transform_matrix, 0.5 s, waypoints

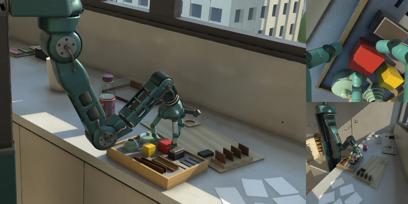R 486 77 940, -2 -1 -100, -90 -44 2, 63, tips 0 -35 153, 37 21 152, -36 21 153. Base. Camera -145 -1352 1663, 34 87 -35, 94 -34 7
matrix: 0.441 -0.897 -0.017 0.486 -0.898 -0.441 -0.011 0.077 0.002 0.020 -1.000 0.940; gripper: 0.063; thumb: 0.000 -0.035 0.153; index: 0.037 0.021 0.152; middle: -0.036 0.021 0.153
base: 0.000 0.000 0.000

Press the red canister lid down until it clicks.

matrix: 0.441 -0.897 -0.018 0.480 -0.898 -0.441 -0.011 0.073 0.002 0.021 -1.000 0.958; middle: -0.037 0.021 0.153
